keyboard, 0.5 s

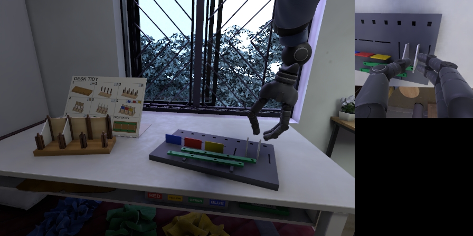R 301 246 607, -19 98 8, 90 21 -38, 13, tips 0 -18 176, 15 17 178, -15 17 179. Base. Camera 367, 0 31 95, 100 -1 0

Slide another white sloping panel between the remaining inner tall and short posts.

> a1 f32 w1 l1 x1
